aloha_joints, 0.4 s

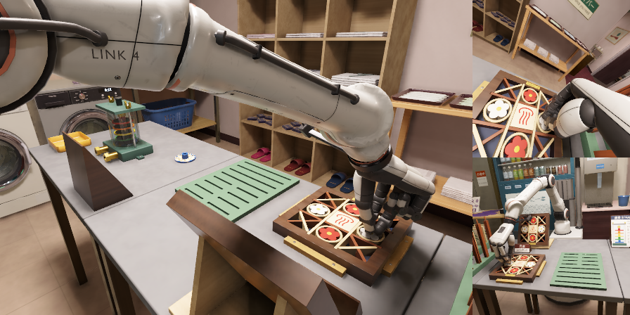R joints 16 28 84 -11 35 -6, 769 -185 49, 1 0 -100, 95 -31 1, 0, tips 22 61 175, 34 71 177, 10 71 177, -14 61 79, -31 60 72. Torso joints 303. Base. Camera 237 -324 416, 64 65 -40, 71 -71 -2
[0.279, 0.488, 1.469, -0.194, 0.613, -0.099, 0.00, 0.022, 0.061, 0.175, 0.034, 0.071, 0.177, 0.010, 0.071, 0.177, -0.014, 0.061, 0.079, -0.031, 0.060, 0.072, 0.303, 0.000, 0.000, 0.000]

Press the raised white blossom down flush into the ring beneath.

[0.289, 0.426, 1.466, -0.193, 0.690, -0.207, 0.26, 0.022, 0.032, 0.177, 0.037, 0.105, 0.180, 0.010, 0.105, 0.179, -0.014, 0.058, 0.088, -0.029, 0.056, 0.080, 0.303, 0.000, 0.000, 0.000]
